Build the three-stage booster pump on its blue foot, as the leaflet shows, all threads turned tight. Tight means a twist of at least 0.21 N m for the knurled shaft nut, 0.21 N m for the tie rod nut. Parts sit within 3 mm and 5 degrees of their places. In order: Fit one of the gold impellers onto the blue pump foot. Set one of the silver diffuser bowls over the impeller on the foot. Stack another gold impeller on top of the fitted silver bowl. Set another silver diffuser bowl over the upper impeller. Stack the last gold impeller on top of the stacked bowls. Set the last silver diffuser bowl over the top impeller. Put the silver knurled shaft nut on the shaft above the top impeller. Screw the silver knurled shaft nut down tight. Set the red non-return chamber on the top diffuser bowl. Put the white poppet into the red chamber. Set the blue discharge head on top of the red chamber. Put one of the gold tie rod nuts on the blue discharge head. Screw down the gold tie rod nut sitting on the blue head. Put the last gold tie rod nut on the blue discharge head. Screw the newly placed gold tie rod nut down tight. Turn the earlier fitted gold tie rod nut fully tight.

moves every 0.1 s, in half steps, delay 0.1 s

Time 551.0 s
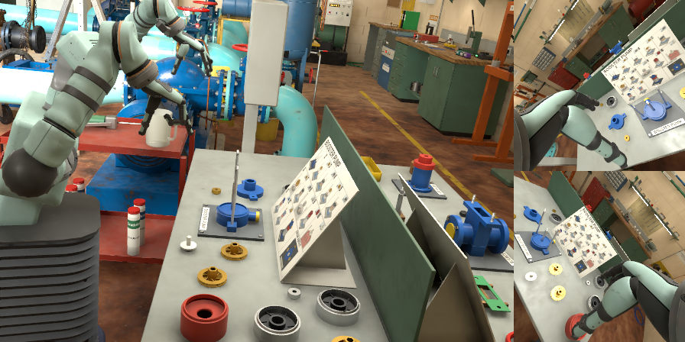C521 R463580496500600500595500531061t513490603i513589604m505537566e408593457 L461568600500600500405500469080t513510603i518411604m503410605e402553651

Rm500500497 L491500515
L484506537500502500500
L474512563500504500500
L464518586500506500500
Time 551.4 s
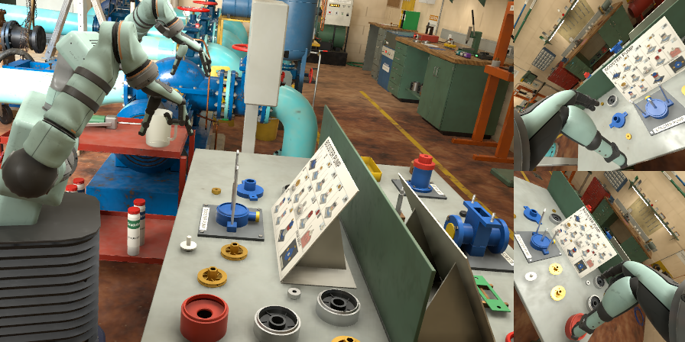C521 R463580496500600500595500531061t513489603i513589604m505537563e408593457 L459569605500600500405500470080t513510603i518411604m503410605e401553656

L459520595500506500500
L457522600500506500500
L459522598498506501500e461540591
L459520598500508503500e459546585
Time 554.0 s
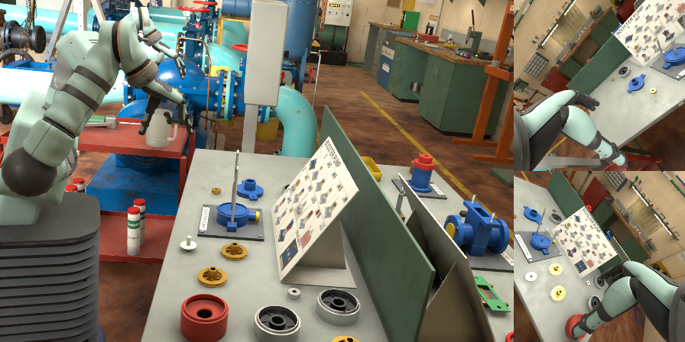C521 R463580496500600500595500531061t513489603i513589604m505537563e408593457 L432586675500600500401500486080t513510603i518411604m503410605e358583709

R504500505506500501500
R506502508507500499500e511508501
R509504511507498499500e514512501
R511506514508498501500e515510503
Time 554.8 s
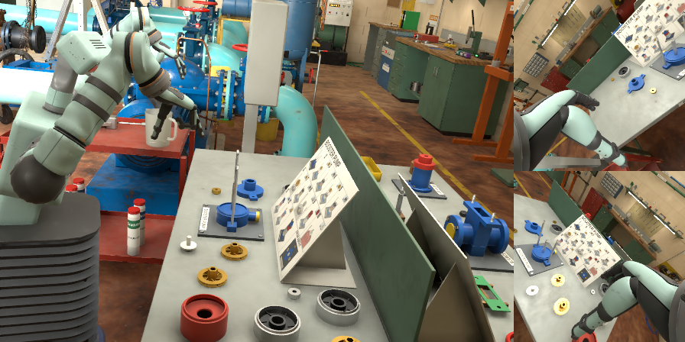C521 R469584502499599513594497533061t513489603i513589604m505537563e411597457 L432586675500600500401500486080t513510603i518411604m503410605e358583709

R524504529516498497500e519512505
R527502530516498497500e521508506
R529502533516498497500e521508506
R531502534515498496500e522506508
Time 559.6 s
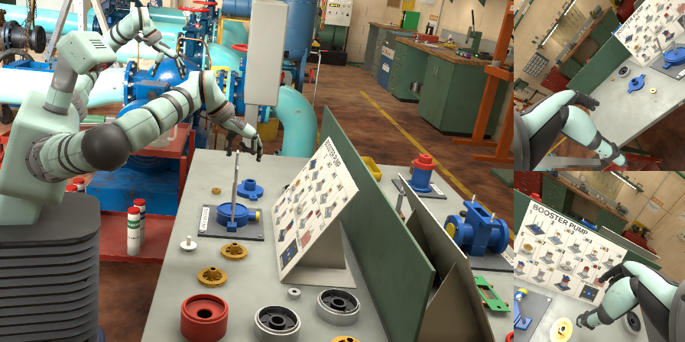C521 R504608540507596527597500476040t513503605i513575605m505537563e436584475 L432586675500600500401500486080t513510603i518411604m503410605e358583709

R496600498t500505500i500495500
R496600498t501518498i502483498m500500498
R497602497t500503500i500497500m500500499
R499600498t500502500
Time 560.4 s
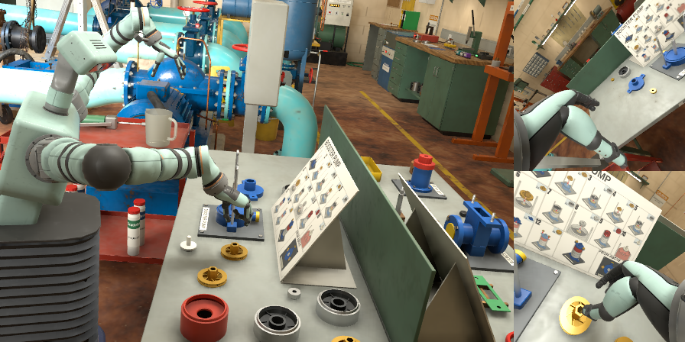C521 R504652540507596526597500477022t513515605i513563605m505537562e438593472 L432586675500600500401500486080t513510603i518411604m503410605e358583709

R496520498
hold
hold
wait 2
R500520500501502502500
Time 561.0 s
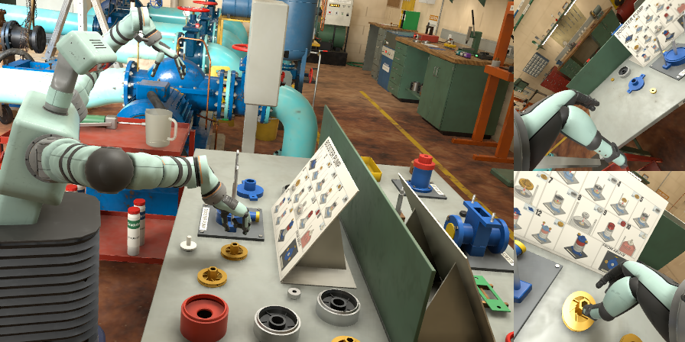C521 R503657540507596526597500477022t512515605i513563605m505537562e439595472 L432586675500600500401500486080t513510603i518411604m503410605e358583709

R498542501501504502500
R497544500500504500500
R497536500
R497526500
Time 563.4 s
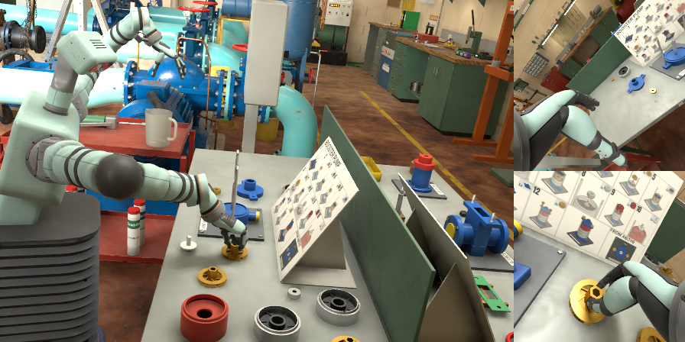C521 R503669540507596527597500474007t512527604i513554605m505537559e443599474 L432586675500600500401500486080t513510603i518411604m503410605e358583709

R498492501
R498474501
R497450500m500500498
R499424498
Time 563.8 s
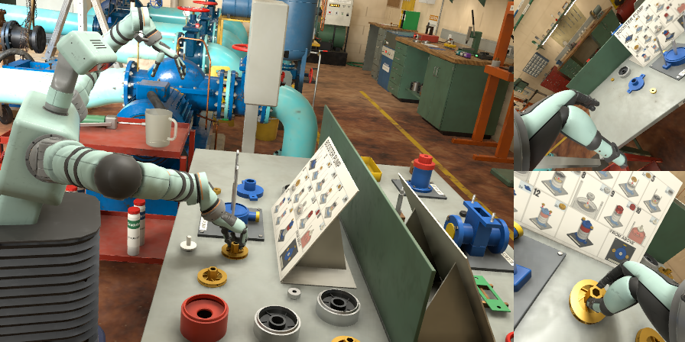C521 R503667540507596527597500474007t513527604i513555605m506537556e442598474 L432587675500600500401500486080t513510603i518411604m503410605e358583709

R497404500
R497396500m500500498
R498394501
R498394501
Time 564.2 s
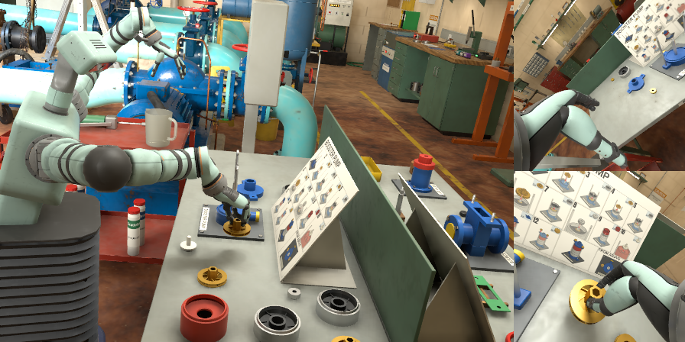C521 R503648540507596527597500474007t513527604i513555605m506537554e437594472 L432586675500600500401500486080t513510603i518411604m503410605e358583709

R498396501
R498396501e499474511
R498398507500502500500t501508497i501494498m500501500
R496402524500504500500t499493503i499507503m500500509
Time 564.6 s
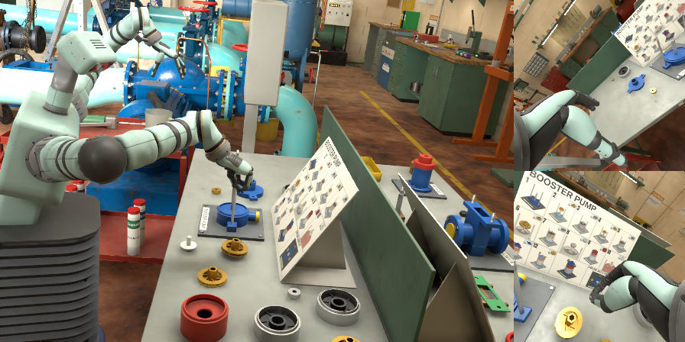C521 R503625540507596527597500474000t514536602i514545602m506537553e435589472 L432586675500600500401500486080t513510603i518411604m503410605e358583709

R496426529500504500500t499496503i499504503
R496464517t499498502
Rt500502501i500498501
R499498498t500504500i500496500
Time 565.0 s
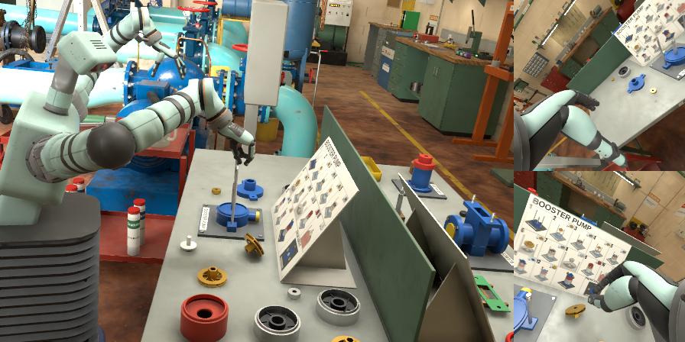C521 R503610545507596527596501472000t513532604i513550605m506537560e438584477 L432587675500600500401500486080t513510603i518411604m503410605e359583709

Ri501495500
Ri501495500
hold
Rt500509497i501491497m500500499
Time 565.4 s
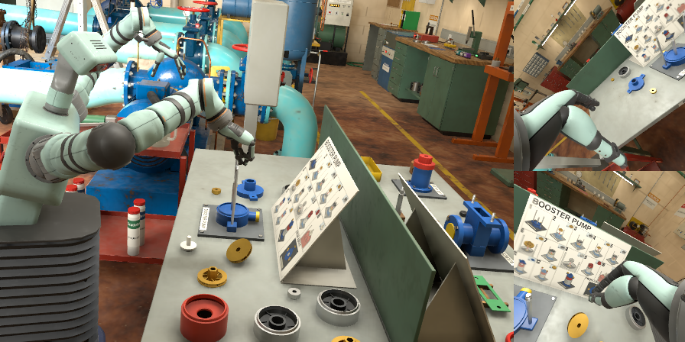C521 R503610545507596527596501472000t513535605i514546606m506537562e438584477 L432586675500600500401500486080t513510603i518411604m503410605e358583709

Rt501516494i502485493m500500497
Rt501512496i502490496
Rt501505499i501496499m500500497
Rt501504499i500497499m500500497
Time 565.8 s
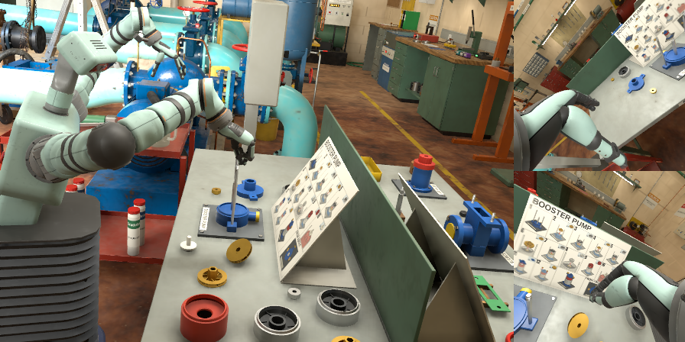C521 R503610545507596527596501472000t512537604i515544606m506537559e438584477 L432586675500600500401500486080t513510603i518411604m503410605e358583709

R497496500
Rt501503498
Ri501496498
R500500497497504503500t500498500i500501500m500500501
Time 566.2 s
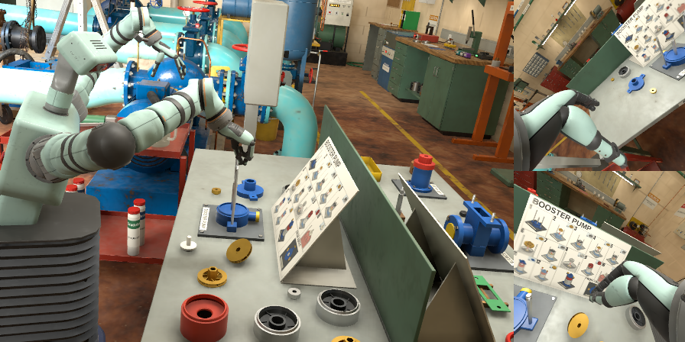C521 R503610545507596527596501472000t512536604i514545606m506537557e438584477 L432586675500600500401500486080t513510603i518411604m503410605e358583709

R502506496493510504500t500478503i499521503m500499503
R506512495488516507500t500458501i498540500m500500505
R509516492483522511500t501456498i500541497
R511520491481526515500
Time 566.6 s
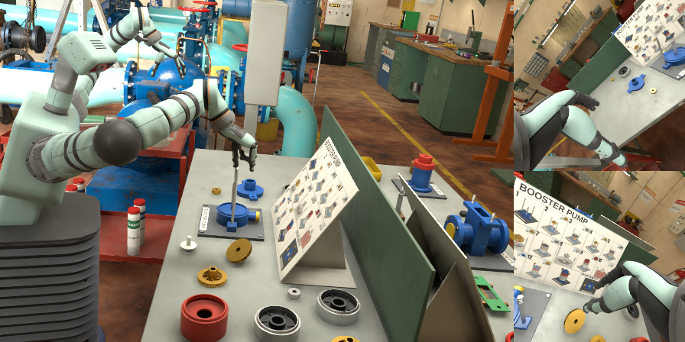C521 R504613544505598519593503463030t512511607i512571608m506537560e441583479 L432586675500600500401500486080t513510603i518411604m503410605e359583709

R511522491481528515500
R511522488483528517500m500500501
R511520488484528518500
R512522490484528518500t500501500i500502499
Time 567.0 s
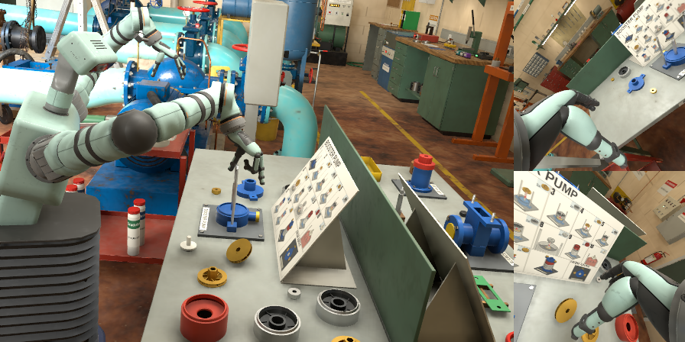C521 R507618541494600506582508443060t513489603i513587605m506537562e447580488 L432587675500600500401500486080t513510603i518411604m503410605e359583709

R512524490486528517500t500501500
R511526488487528519500
R513528487488528520500
R513534487489530522500
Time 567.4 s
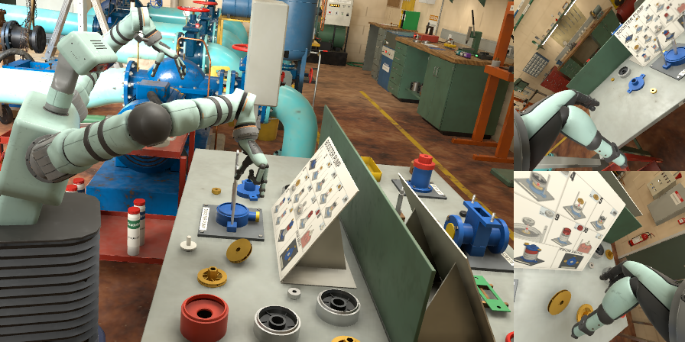C521 R509624539482598499568512428058t513490603i513585605m506537562e452578498 L432587675500600500401500486080t513510603i518411604m503410605e358583709

R513538487491530520500
R513546487491530520500
R513554487492530522500
R511570485495526519500
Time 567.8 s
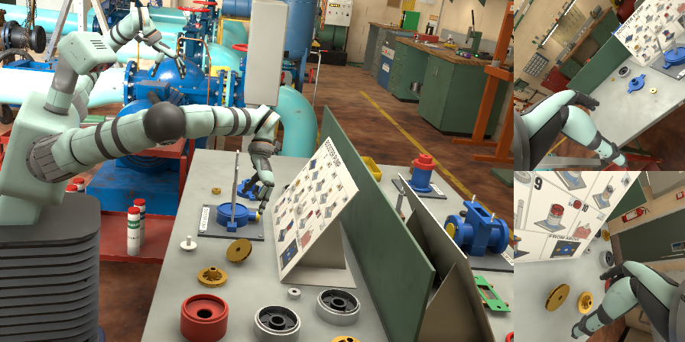C521 R512635536462593498544516412058t513490603i513585605m506537562e458580510 L432586675500600500401500486080t513510603i518411604m503410605e358583709

R508586488497520515500
R504580492498512510500
R500558497
R496532498
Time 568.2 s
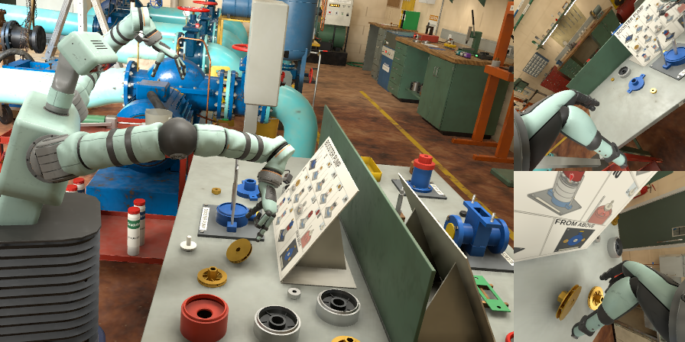C521 R514652534452588502530518406058t513490603i513585605m506537562e464590517 L432587675500600500401500486080t513510603i518411604m503410605e358583709

hold
R497498500
hold
hold
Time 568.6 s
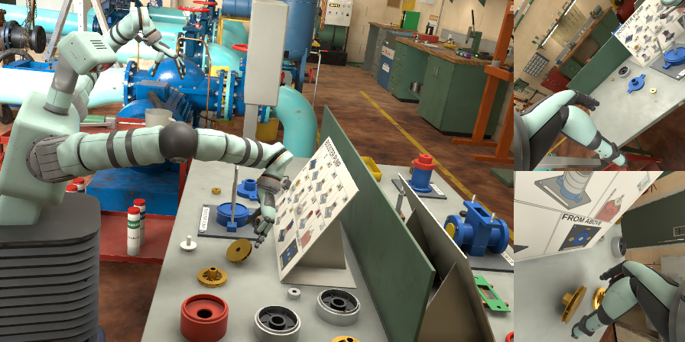C521 R514655534453588502530518406058t513490603i513585605m506537562e465592517 L432586675500600500401500486080t513510603i518411604m503410605e358583709

hold
hold
hold
hold
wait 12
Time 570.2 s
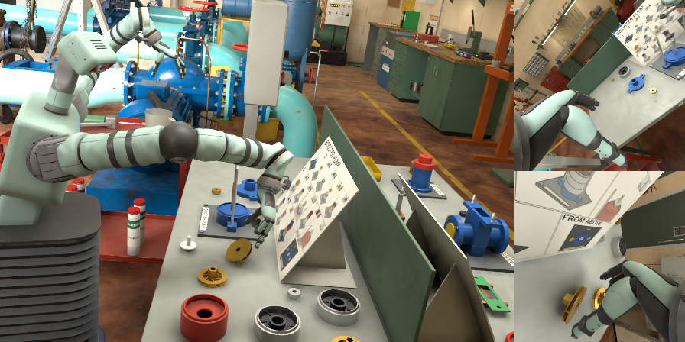C521 R514655534453588502530518406059t513490603i513586605m506537562e465592517 L432586675500600500401500486080t513510603i518411604m503410605e358583709

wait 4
R489512499
R482528500500502500500
R480534498
R479534496
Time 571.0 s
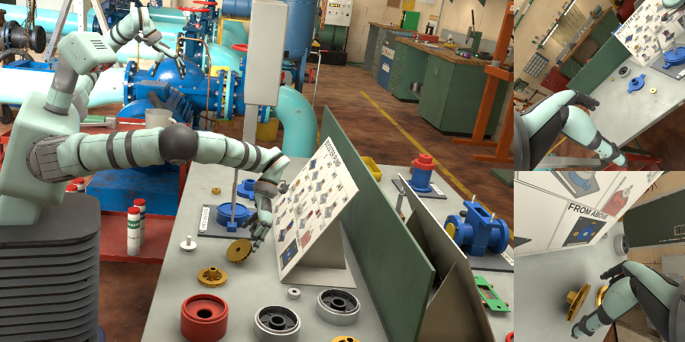C521 R512659534453588502530518406059t513490603i513587605m506537562e465593516 L432586675500600500401500486080t513510603i518411604m503410605e358583709

R480530498500502500500
R483526501
R486520499
R489514499
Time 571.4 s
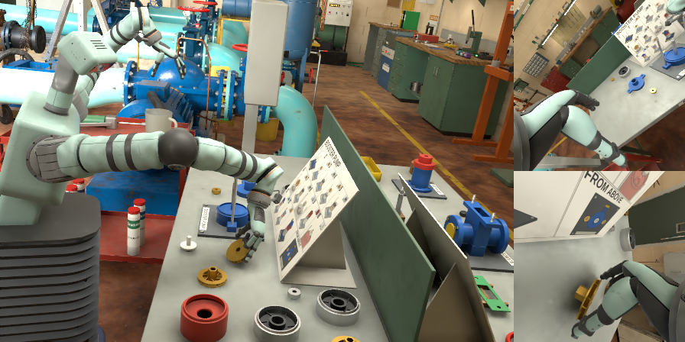C521 R508667534453588502529518406059t513490603i513587605m506537562e465595514 L432586675500600500401500486080t513510603i518411604m503410605e358583709

R492506499
hold
hold
hold
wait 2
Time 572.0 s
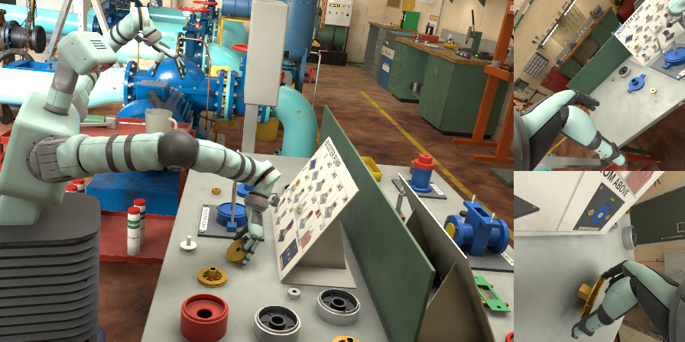C521 R507668534453588502529518406059t513490603i513587605m506537562e465596513 L432586675500600500401500486080t513510603i518411604m503410605e358583709

Rt500503501i500499500
Rt500510502i499495501
Rt500510501
hold
Rt500501500i500502499
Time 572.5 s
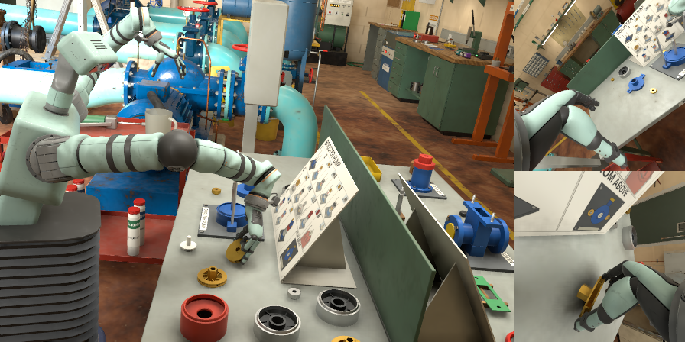C521 R507668534453588502529518406049t513497604i513581606m506537562e465596513 L432586675500600500401500486080t513510603i518411604m503410605e358583709

Rt500508502i500494501m500500499
Rt500516502i501486502m500500497
Rt501521502i501483502
Rt500521501i500486501m500500497
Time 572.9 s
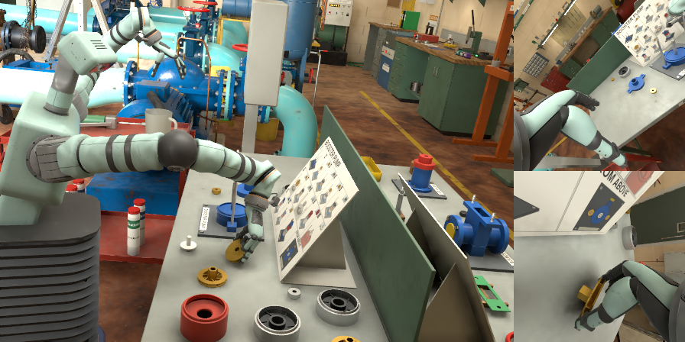C521 R507668534453588503529518406047t513498605i513578607m506537561e465596513 L432586675500600500401500486080t513510603i518411604m503410605e358583709

Ri500487501m500500497
hold
Rt501520501m500500497
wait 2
R499484498m500500498
R499462498
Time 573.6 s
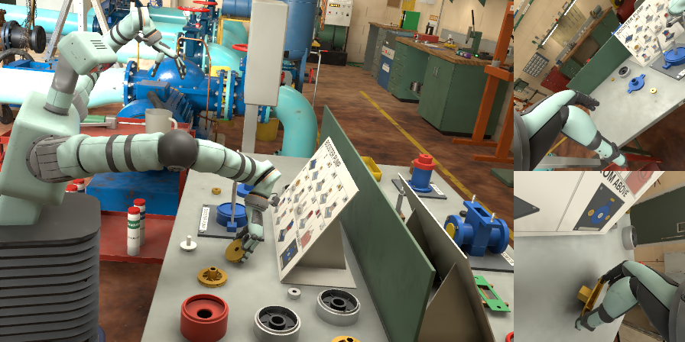C521 R507668534453588502529518406046t513498605i513576607m506537556e465596513 L432586675500600500401500486080t513510603i518411604m503410605e358583709

R497446500
R497440500i500489501m500501498
R497440500500498500500
R498440501500496497500
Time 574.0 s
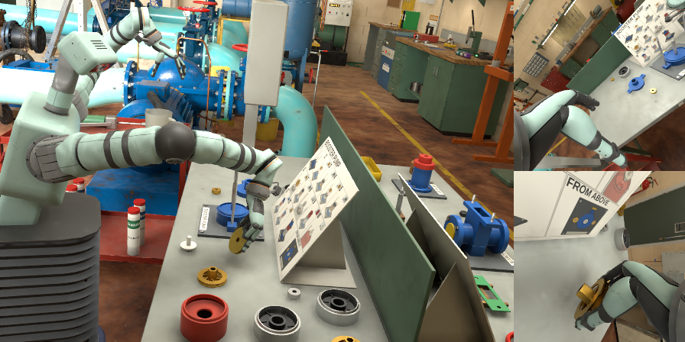C521 R507658534453588503529518406045t513498605i513575607m506537554e463591513 L432586675500600500401500486080t513510603i518411604m503410605e358583709

R498444504504492489500
R497450505505486481500
R495464507507480476500
R496476508510478474500e487502459
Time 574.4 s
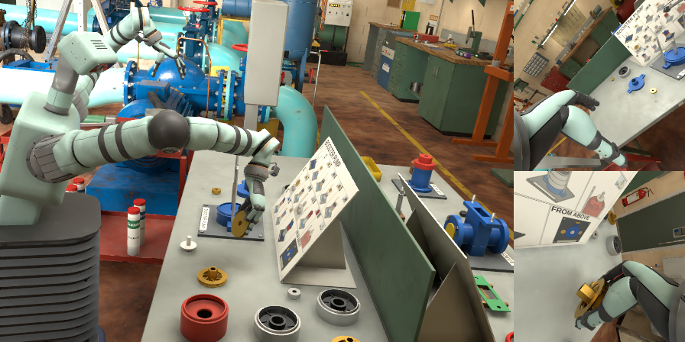C521 R508647535461592501536517408045t513499605i513575607m506538553e459584509 L432587675500600500401500486080t513510603i518411604m503410605e358583709

R498486507513480474500
R498492507513480474500
R498498507513480474500
R495502507514478476500
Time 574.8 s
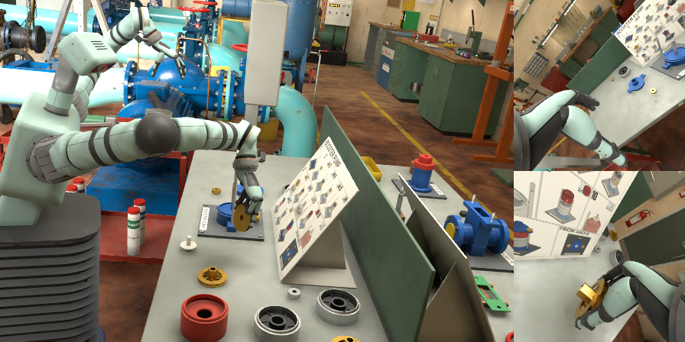C521 R508644537480598504554515417045t513499605i513575607m506538553e455584498 L432586675500600500401500486080t513510603i518411604m503410605e359583709

R495502507517478476500
R497504505517480476500
R497506505518480478500
R498506507519480476500
